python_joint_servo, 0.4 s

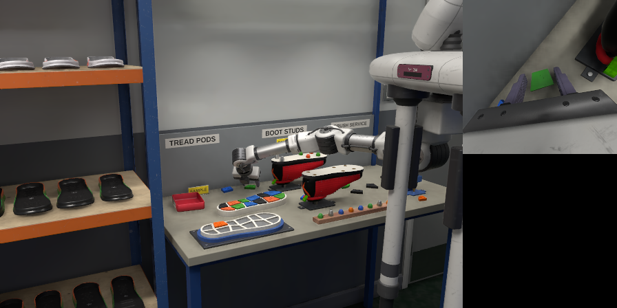R joints -24 90 -114 44 -119 80 104, 871 408 23, 64 -32 -70, -45 -89 0, 54. Torso joints 630. Base. Camera -907 768 597, 96 -15 -23, -16 -99 -2
arm.servo_j([-0.421, 1.564, -1.990, 0.770, -2.075, 1.395, 1.815])
arm.gripper.move(0.054)
torso.move(0.630)
base.move(0.000, 0.000, 0.000)

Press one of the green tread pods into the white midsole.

arm.servo_j([-0.422, 1.562, -1.991, 0.768, -2.075, 1.394, 1.815])
arm.gripper.move(0.028)
